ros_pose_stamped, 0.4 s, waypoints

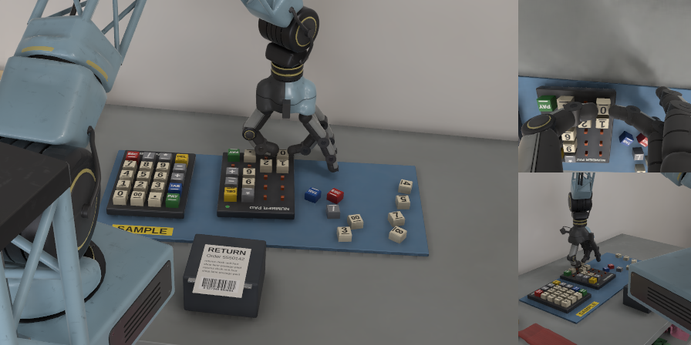R 786 -19 44, 0 -1 -100, 39 -92 1, 15, tips 0 -22 158, 30 95 176, 0 16 160, -30 95 176. Camera -520 -524 998, 75 32 -58, 41 -91 3
pose: {position: {x: 0.7865, y: -0.0189, z: 0.0436}, orientation: {x: 0.980, y: 0.198, z: 0.000, w: 0.006}}
gripper: {position: 0.0151}
thumb: {thumb_x: 0.0000, thumb_y: -0.0223, thumb_z: 0.1580}
index: {index_x: 0.0303, index_y: 0.0953, index_z: 0.1762}
middle: {middle_x: 0.0000, middle_y: 0.0161, middle_z: 0.1601}
ring: {ring_x: -0.0303, ring_y: 0.0954, ring_z: 0.1760}

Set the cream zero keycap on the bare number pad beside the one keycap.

pose: {position: {x: 0.7866, y: -0.0192, z: 0.0430}, orientation: {x: 0.980, y: 0.198, z: 0.001, w: 0.006}}
gripper: {position: 0.0170}
thumb: {thumb_x: 0.0000, thumb_y: -0.0234, thumb_z: 0.1581}
index: {index_x: 0.0303, index_y: 0.0949, index_z: 0.1763}
middle: {middle_x: 0.0000, middle_y: 0.0171, middle_z: 0.1601}
ring: {ring_x: -0.0303, ring_y: 0.0952, ring_z: 0.1760}
